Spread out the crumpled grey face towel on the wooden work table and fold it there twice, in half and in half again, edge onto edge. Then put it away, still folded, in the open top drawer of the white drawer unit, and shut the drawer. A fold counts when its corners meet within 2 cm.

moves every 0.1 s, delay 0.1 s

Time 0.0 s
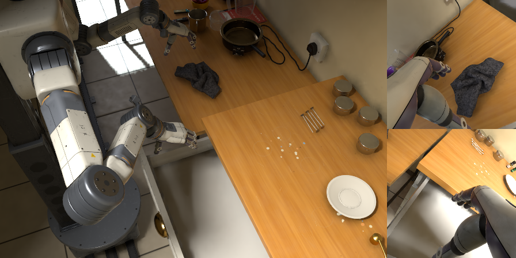C553 R483761427500600500593500537096t515488623i521606624m504606625r487607622l472604602e448682341 L486764546500600500407500463096t515512623i521394624m504394625r487393622l472396602e389752545

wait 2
Li501500500r500511501l500502501
Li502500500m501500500r500542494l502524507
Li502500500m502500500r502563467l506554496
Lr503550448l507560468
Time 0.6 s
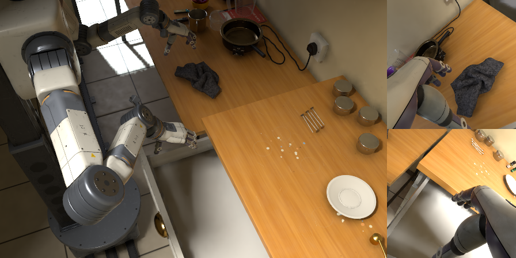C553 R483761427500600500593500537096t515488623i521606624m504606625r487607622l472604602e448682341 L486764546500600500407500463096t515512623i523395624m505394625r488439613l474425609e389752545

Ll505537455
Ll501510465
Ll500500486
Lr500499495l500499494
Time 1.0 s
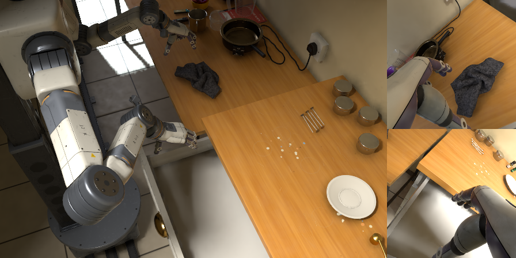C553 R483761427500600500593500537096t515488623i521606624m504606625r487607622l472604602e448682341 L486764546500600500407500463096t515512623i523394624m506394625r490461571l478462564e389752545

hold
Ri501500500r500489501l500498501 Lr500500498
Ri502500500m501500500r500458494l502476507 Lr500500499
Ri502500500m502500500r502437467l506446496
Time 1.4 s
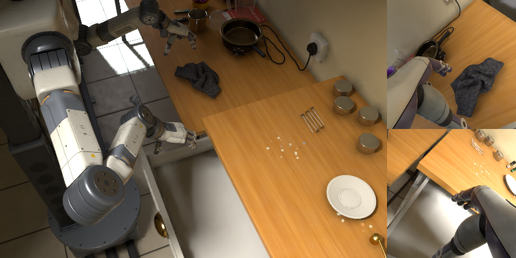C553 R483761427500600500593500537096t515488623i522605624m504606625r487589622l472597606e448682341 L486764546500600500407500463096t515512623i523394624m506394625r490460567l479461560e389752545

Rm502500500r503450448l507440468
Rl505463455
Rl501490465
Rl500500486
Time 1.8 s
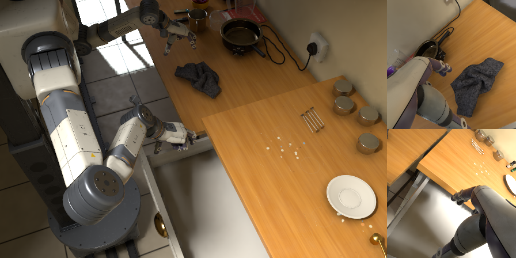C553 R483761427500600500593500537096t515488623i523606624m506606625r490539572l479538570e448682341 L486764546500600500407500463096t515512623i523394624m506394625r490460566l479461560e389752545

Rt500501500i500499500m500499500r500501495l500501494 Lt500499500i500501500m500501500
R503498510500498500500t500512501i500485501m500488500 L502500503t500488501i500515501m500512500e502498506
R509496524500495500500 L506501508e504496511
R514494540500491500500t500514501i501487500m500488500 L510501513500499500500t500486501i501513500m500512500e507495512
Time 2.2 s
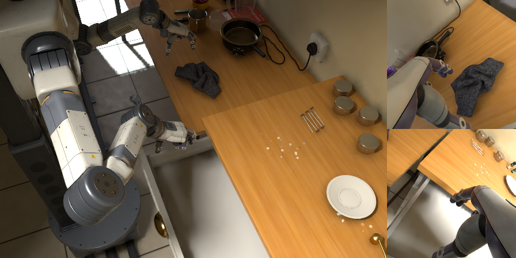C553 R484761431500600500592500539082t515497624i523593625m506597625r490540566l479539560e448687342 L486764547500600500407500463082t515503624i523407625m506403625r490460566l479461560e389751547

R517493549500489500500t500512500i501489500m500488500 L513501516t500489500i501511500m500512500
R518492554500488500500t500513500i500488500m500488500 L514502518500498500500t500488500i500512500m500512500
R519491555500488500500t500512500i500488500m500488500 L513501518t500488500i500512500m500512500
R519491555500488500500t500511500i500488500m500488500 L513501518t500488500i500512500m500512500
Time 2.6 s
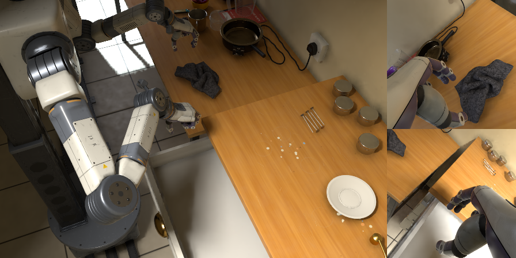C553 R491758450500600500585500552053t515512624i524579625m506582625r490540566l479539560e454710355 L491765553500600500408500461054t515488624i524421625m506418625r490460566l479461560e393749550

R518492555500488500500t500510500i500495500m500488500 L513502517500499500500t500490500i500505500m500512500
R518494554500488500500t500508500i500495500m500495500 L513503517t500491500i500505500m500505500
R519497554500488499500t500503500i500497500m500495500 L513503517500498500500t500497500i500503500m500505500
R519501554501487499500t500503500e526514548 L513503517t500497500
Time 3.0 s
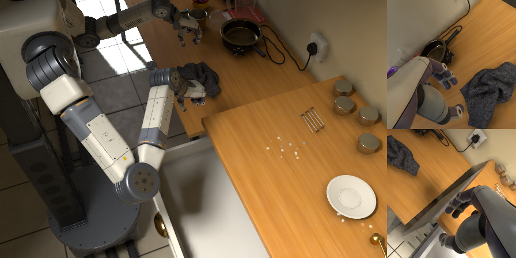C553 R497755468499600499577501564035t515522625i524571625m506572625r490540566l479539560e462721369 L495765559500600500408500460035t515478625i524429625m506428625r490460566l479461560e396748552

R519504554501487500500t501508498i499496499m500494498r500500499l500500499 L512504517t500496499i500503499m500504499
R519507554501487500500t500501500i500499500m500499500l501500500 L512505516500499499500t501488497i499506499m500506498r500500497l500500498
R518511553500488500500t500499500r500501500 L512506516500498499500t500499500i500499500m501500500r499500500l501500500
R518516552500487499500r500500501 L512507516t500503501i500498501r500500501
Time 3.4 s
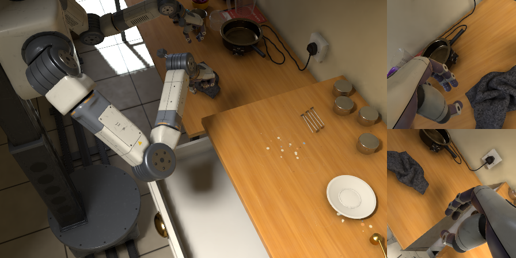C553 R505758491499600499563501577028t515525624i524569625m506569625r490540566l479539559e473726393 L501767566500600500409500458021t516470623i523434625m506434624r490460565l479461559e400745554

R518519551501487499500i500501500 L512507516500498500500m500497501l500500501
R519521550501487500500 L511508515
R518522550501488500500 L511508514
R518521548501488500500 L511508514500499500500
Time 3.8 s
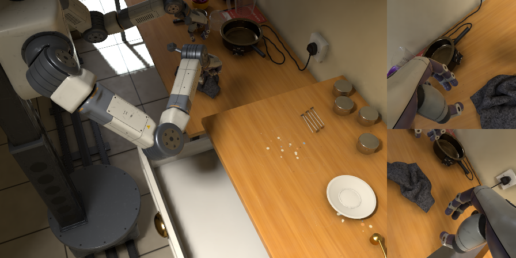C553 R512765511499600499549501587030t515524624i524569625m506569625r490540567l479539560e478726411 L505770571500600500410500457029t515475624i524431626m506431625r490460566l478461560e404743555

R516520544501489499500 L510508513
R515517539501490499500 L509506511500499499500
R512516532501492499500 L507506509
R508511521501495500500 L505503506501499499500
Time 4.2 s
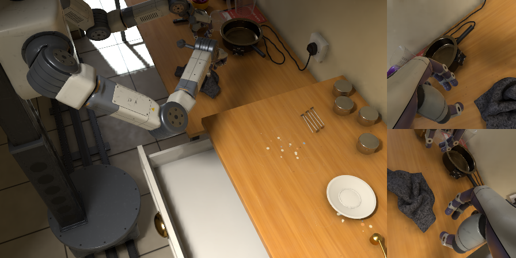C553 R517771525500600500538500593030t515524624i524570625m506569625r490540567l479539560e479725424 L508773575500600500410500456029t515475624i524431626m506431625r490460566l478461560e406742556

R504506510
hold
L500500500
L500500500
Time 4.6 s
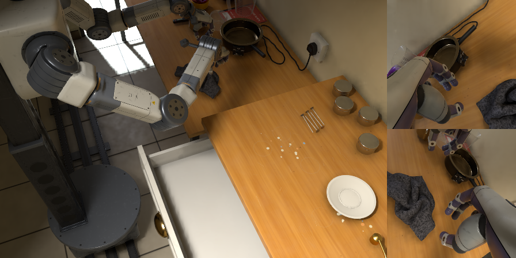C553 R518773529500600500535500594030t515524624i524570625m506569625r490540567l479539560e479724430 L509773577500600500411500455029t515475624i524431626m506431625r490460566l478461560e407742556

hold
hold
R500502500 L500502500
R500508500e501506500 L500508500e500507501
R500516500e501515500 L500517500e500516501
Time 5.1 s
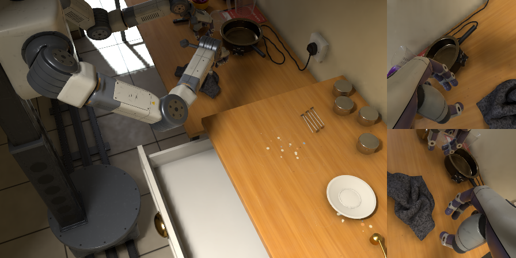C553 R518774529500600500535500594030t515524624i524570625m506569625r490540567l479539560e479724430 L509774577500600500411501455029t515475624i524431626m506431625r490460566l478461560e407742556

R500525500e501522500 L500525500e500523500
R501529500e499525501 L500529500e500524499
R501527500e499524501 L500527500e500523499
R500523500e500523501 L500524500e500522500
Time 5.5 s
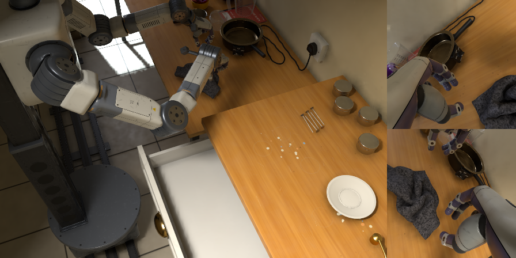C553 R518785529500600500535500594030t515524624i524570625m506569625r490540567l479539560e479733430 L509785577500600500411500455029t515475624i524431626m506431625r490460566l478461560e406751556

R499521500e501522500 L500520500500500500500e501522501
R499523500e500523500 L500522500e501523500
R500523500e500523500 L500522500e500523500
R501522500e500523500 L500523500e500523500
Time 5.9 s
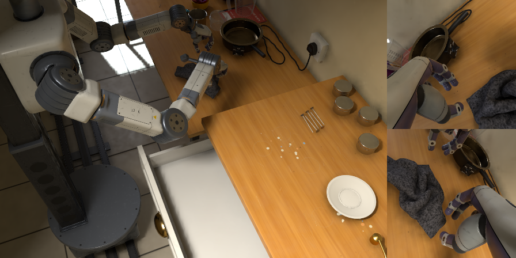C553 R518792529500600500535500594030t515524624i524570625m506569625r490540567l479539560e479740430 L509792577500600500411500455029t515475624i524431626m506431625r490460566l478461560e407757556

R500521500e501522500 L500521500e500523501
R500517500e502522499 L500517500e501523501
R500510500e502514500 L500509500e501515501
hold
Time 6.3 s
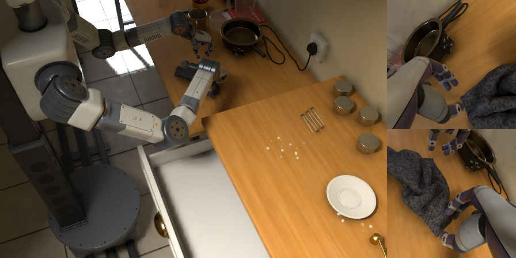C553 R518800529500600500535500594030t515524624i524570625m506569625r490540567l479539560e479750430 L509799577500600500411500455029t515475624i524431626m506431625r490460566l478461560e407768556

hold
hold
hold
hold
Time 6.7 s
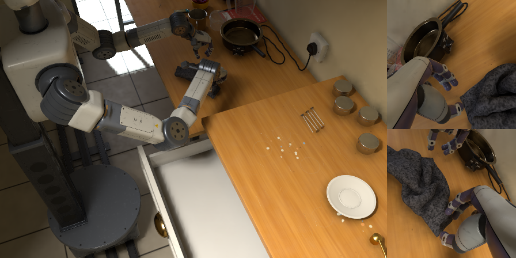C553 R518799529500600500535500594030t515524624i524570625m506569625r490540567l479539560e480750430 L509799577500600500411500455029t515475624i524431626m506431625r490460566l478461560e407767556

R499510500499499500500 L500511500
R498518499 L500519500
R497522499 L500523500499500501500
R498518499500499499500 L501517501
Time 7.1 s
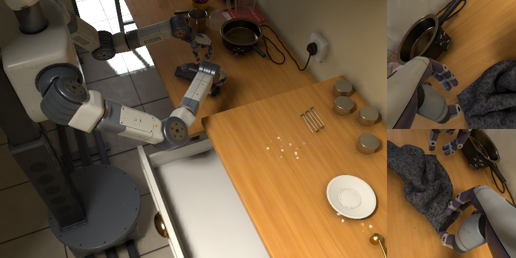C553 R518804529500600499534501594030t515524624i524570625m506569625r490540567l479539560e479750431 L509804577500600500411500455029t515475624i524431626m506431625r490460566l478461560e406768556

R499511499 L501510500
hold
R500500500
hold
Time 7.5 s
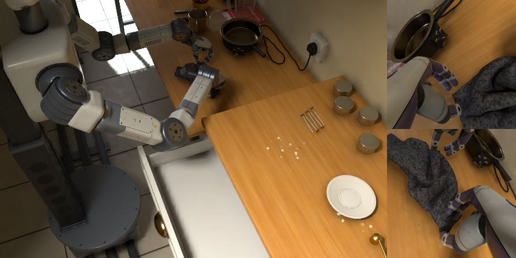C553 R517807528501600500533500594030t515524624i524570625m506569625r490540567l479539560e478752431 L509807577499600500411499455029t515475624i524431626m506431625r490460566l478461560e406768555

hold
R500501500 L500502500
R500503500 L500504500
R500506500 L500506500
R500507500 L500506500
R500507500 L500507500
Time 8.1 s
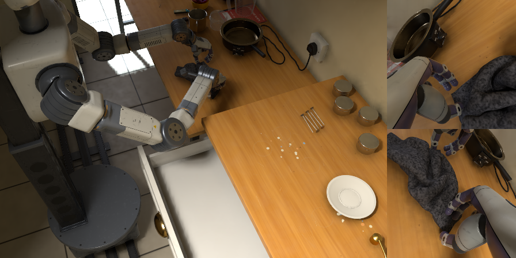C553 R517808528501600500533500594030t515524624i524570625m506569625r490540567l479539560e477752431 L509808577499600500411499455029t515475624i524431626m506431625r490460566l478461560e406768555

R500507500 L500507500
R500507500 L500507500
R500507500 L500507500
R500507500 L500507501
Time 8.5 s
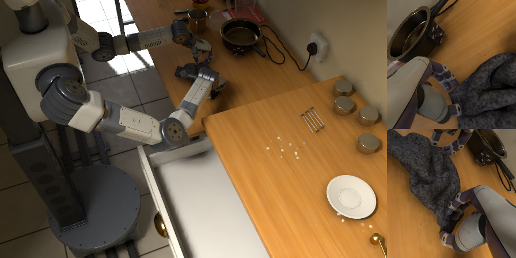C553 R518811528501600500533500594030t515524624i524569625m506569625r490540567l479539560e476753432 L509811577499600499411499455029t515475624i524431626m506431625r490460566l478461560e406769554

R500508500 L500507501
R500508500 L500507500
R500500500 L500500500
R500499499 Lt500501500
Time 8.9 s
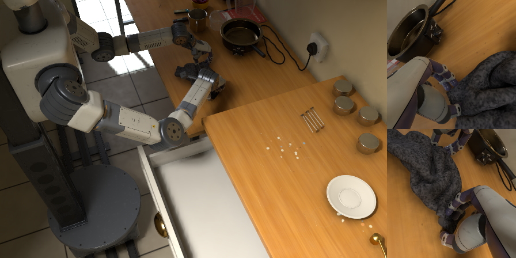C553 R517812529501600501533499594030t515524624i524568625m506569625r490540567l479539560e476753432 L509813577500600500411500455029t515475624i524431626m506431625r490460566l478461560e406769554

Lt500501500
hold
Ri500501501
hold
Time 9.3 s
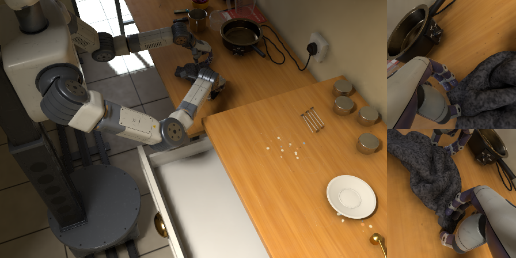C553 R517812529501600500533500594030t515524624i524569625m506569625r490540567l479539560e476753432 L510812577499600499411499455030t515476624i524431626m506431625r490460566l478461560e406769554

R501502500
R501505500 L500503501
R500507500 L499504501
hold
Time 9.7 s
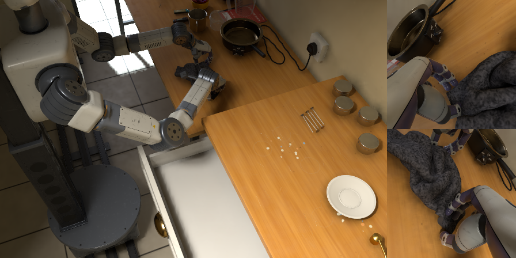C553 R518812529501600500533500594030t515524624i523569626m506569625r490540567l479539560e476753432 L509812577499600500411499455030t515476624i524431626m506431625r490460566l478461560e406769554

R500506499i501502500
hold
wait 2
Rt500504500i500496500m500495500 Lt499496500i500506499m500505500
L500504501i500506500
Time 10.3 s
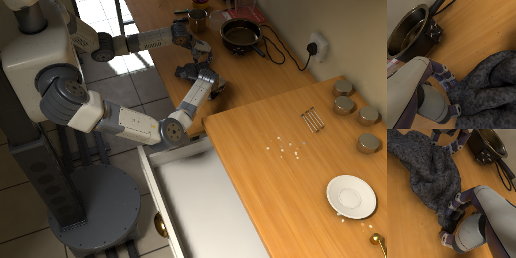C553 R518812529501600501533499594028t515525624i524568625m506568625r490540567l479539560e476753432 L509813577499600499411499455028t516475624i524432625m506432625r490460566l478461560e406769554

Rt500504500i500496500m500495500 Li500505500m500505500
Rt500504500i500495500m500495500 Lt500496500i500505500m500505500
Rm500495500 Lt500496500i500506500m500505500
Rt500503500i500495500m500494500 Lt500495500i500505500m500505500
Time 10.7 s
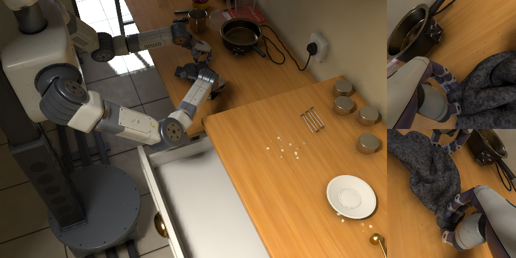C553 R517812529501600501533499594019t515530624i524565625m506562626r490540567l479539560e476753432 L509813577499600499411499455019t515473624i524439625m506438625r490460566l478461560e406769554

Rt500503500i500495500m500494500 Lt500495500i500506500m500505500
Rt500504500i500495500m500494499 Lt500494500i500506500m500505500
Ri500495500m500494499 Lt500494500i500506500m500505500
Rt499504500i500495500m500494500 Lt500496500i500506500m500505500
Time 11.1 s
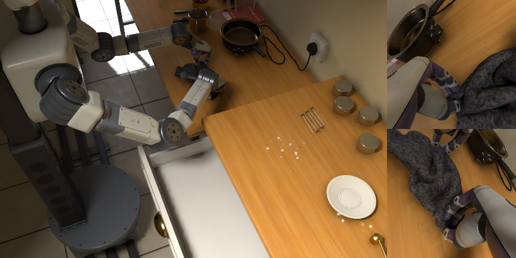C553 R517812529501600500533499594007t516534624i524558625m506555625r490540567l479539560e476753432 L509812577499600499411499455009t515469625i524446626m506444626r490460566l478461560e406769554

Rt499504500i500495500 Lt500498500i500507499m500506500
Rt499504500i500495500m500495500 Lt500498499m500507499
Rt500505500i500495500m500494500 Lt500498499m500508499
Rt500506500i500495500m500499500 Lt501480494i497507497m499509494r500500499l500500499
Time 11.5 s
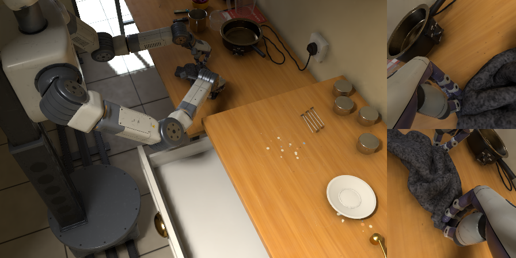C553 R518812529501600500533499594001t515536625i524552626m506551626r490540567l479539560e476753432 L509812577499600500411499455004t515470625i524453625m506450627r490460566l478461560e406769554

Rt500503499i500496499m500498499 Lt503465486i495513494m498513490r500500497l501500497
Rt502520493i497491496m499489494r500500498l500500499 Lt506454477i493518490m498517487
Rt504534484i495485493m498482490r500500497l500500497 Lr500500497l501499497
Rt506545475i494481490m496478486r500500497 Lm497516490r500500497
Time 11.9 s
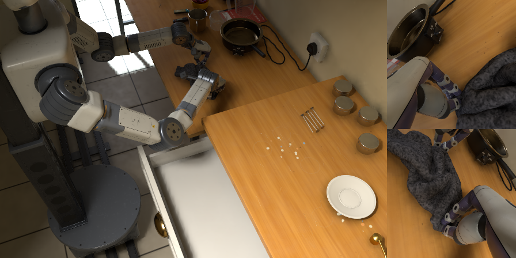C553 R518812529501600500533500594000t515537625i521542623m508550626r490540565l479539558e476753432 L509812577499600500411499455000t515466625i524452625m506453624r490460563l479461557e406769554

Rr500500497l501500497 Lr500500497l500500498
R501504499r500500497 L501504500i492520489m498517489r500500497l500500498
R501492499i496487492m497478486r500500497l500500498 L501492500t506456476r500500497l500500498
R501476499r500500497l500500498 L501476500l500499498
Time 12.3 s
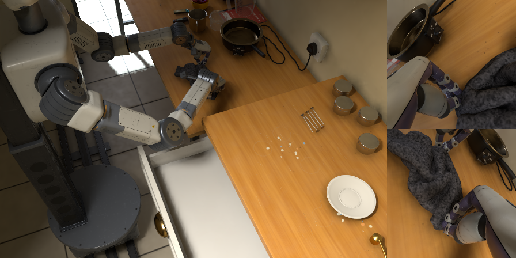C553 R517812529501600500533500594000t514538625i522543623m506550626r491540562l480539556e476753432 L509812577499600500411499455000t515466625i524452625m506452624r490460560l479460554e406769554

R503458500r500500497l500500498 L502457501r500499498l500499498
R505446500r500501497l500501498 L502445501m498518489l500499498
R509441499500503500500t506537478i494483491l500501498 L502441501500503499500r500499498
R514443498500506501500 L503443502500506500500r499499499l500499499
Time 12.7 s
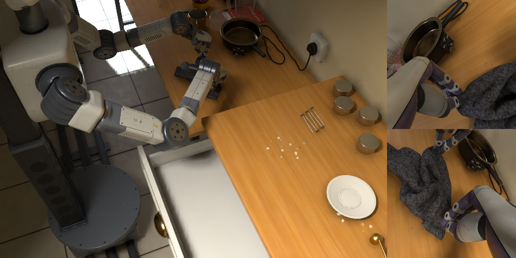C553 R519797528501600500534500594000t515544623i523547624m506545624r491540558l479540553e479750430 L510796577500600500411500455000t515465625i525452625m506452624r491459558l478459552e407767556

R518444498500508501500t501506498i499499499m500501499r499501499l500501499 L505444503500509500500r499499499
R520445497500508501500t501502500i499501500m500503500r499501501l500500501 L506445503500509500500r499498499
R521444497500508500500t501507497i499499499m500500498r500501503l500500503e516472503 L506444502500509500500
R521445496500508500500t504527487i496488495m499489493r500501502l500500502 L505444502500509500500
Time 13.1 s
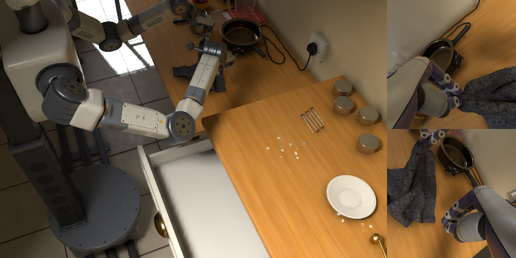C553 R525775527500600500543500590000t515542624i523549625m506549625r490541558l478541553e485742430 L511775578500600500406500465000t515465625i525452625m506453624r490458556l478458551e413761562

R523445497500509500500t504529485i496486493m499487492r500501498l500501498 L508445504500510500500
R526448498500510501500t503521490i498489495m499491495l500501498 L512448505500510500500
R534455502500511500500t501511495i501494497m499496498l500501498 L522456506500509500500
R543464505500511500500t500503498i501499499m500501500r500501498l500501498 L533464507500508500500
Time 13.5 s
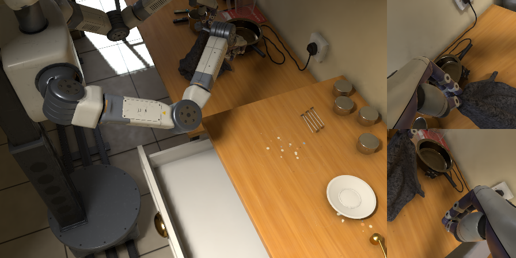C553 R536753526500600500555500583000t515546623i525549625m504548624r490542557l478542552e491728434 L516753580500600500402501478000t516465625i525452625m506453624r490457556l478458551e424748567

R547477507500510500500t500498500i500501501m501502501 L542477508500507500500
R549487508500510500500r499500500l501499501 L546486510500505500500
R545494509500509500500r500499502l501499502 L544494509500504500500
R538497508500508499500i499499499r500499503l501499503 L538496508500503499500
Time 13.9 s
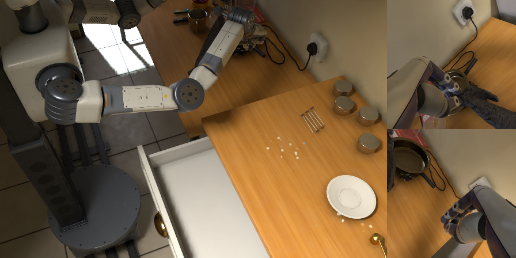C553 R552746529499600500564501577000t515543623i525551626m505550625r490542556l478542551e492719443 L530746583500600500401500485000t516465625i525452625m506453624r490457556l478458551e434737567

R524498505r500499503 L525498505500503499500
R511499502l500499502 L512499502
R503500501500501499500
Rr500500501
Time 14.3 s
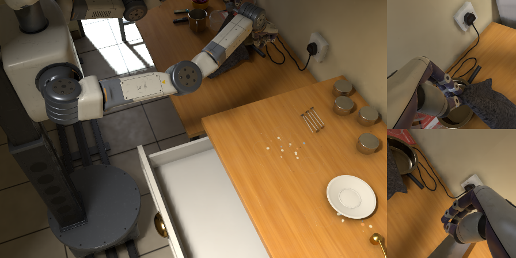C553 R560746531499600500569500573000t515543623i525551625m505550625r490541560l478540554e490711452 L539745585500600500401500489000t516465625i525452625m506453624r490457556l478458551e441726564

Ri499498500
hold
hold
hold
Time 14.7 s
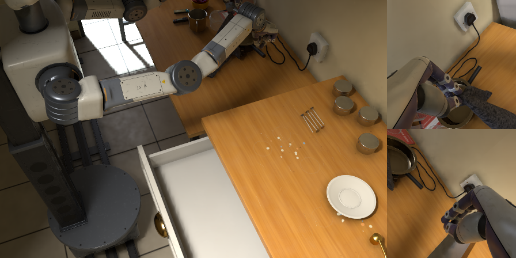C553 R560746531500600500569500572000t515543623i524551626m505550625r490541560l478540554e490711453 L539746585500600500401500489000t516465625i525452625m506453624r490457556l478458551e441726564

hold
hold
hold
hold
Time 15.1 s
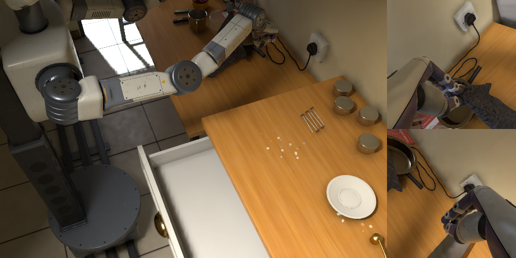C553 R560746531500600500569500572000t515543623i524551626m505550625r490541560l478540555e490711453 L539746585500600500401500489000t516465625i525452625m506453624r490457556l478458551e441726564

Ri499498499
hold
hold
hold
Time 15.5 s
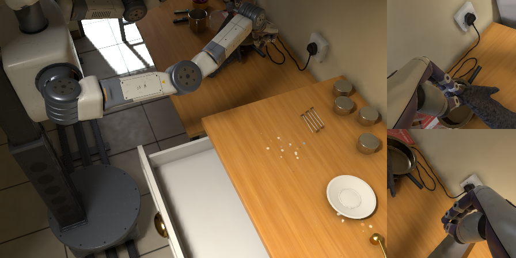C553 R560746531500600500569500572000t515543623i524551626m505550625r490541560l478540555e490711453 L539746585500600500401500489000t516465625i525452625m506453624r490457556l478458551e441726564

hold
hold
hold
hold
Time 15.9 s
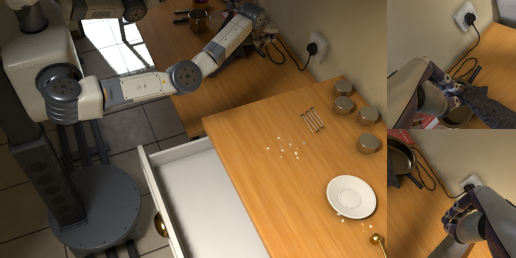C553 R560746531500600500569500572000t515543623i524551626m505550625r490541560l478540555e490711453 L539746585500600500401500489000t516465625i525452625m506453624r490457556l478458551e441726564

hold
hold
hold
hold
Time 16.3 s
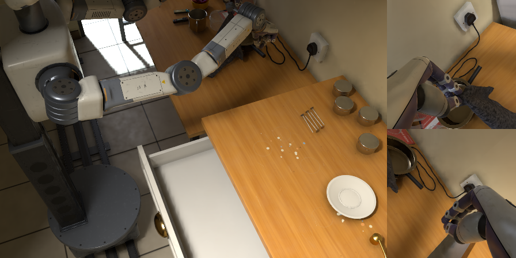C553 R560746531500600500569500572000t515543623i524551626m505550625r490541560l478540555e490711453 L539746585500600500401500489000t516465625i525452625m506453624r490457556l478458551e441726564

Rt499502499
hold
Rm500499500
hold
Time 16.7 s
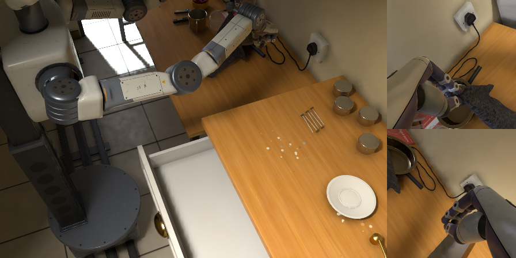C553 R560746531500600500569500572000t515543623i524551626m505550625r490541560l478540555e490711453 L539746585500600500401500489000t516465625i525452625m506453624r490457556l478458551e441726564

hold
hold
hold
hold
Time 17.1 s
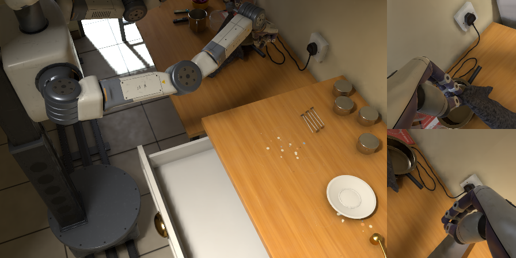C553 R560746531500600500569500572000t515543623i524551626m505549625r490541560l478540555e490711453 L539746585500600500401500489000t516465625i525452625m506453624r490457556l478458551e441726564

hold
hold
R494500484t499501500 L493499485
R488499468t499498500i500501500m500503500r500500501l501500501 L487499469
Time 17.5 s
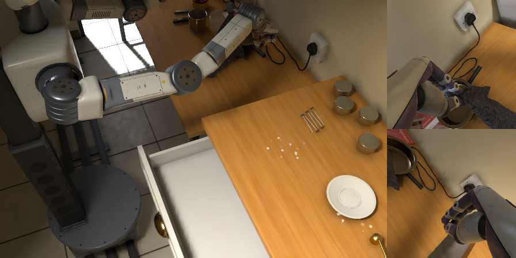C553 R560746531500600500569500572000t515543623i524551626m505549625r490541560l478540555e490711453 L539746585500600500401500489000t516465625i525452625m506453624r490457556l478458551e441726564

R483500452t499490501i501509501m500512501r500500502l501500502 L481499456e485528502
R482499448t499482501i501517502m500519502l500500503e508524439 L480497450e484520509
R481499447t500483501i500514500m501517501r500500502 L478499450e485517507
R480499449i499510499r500500502 L478499450e489518498
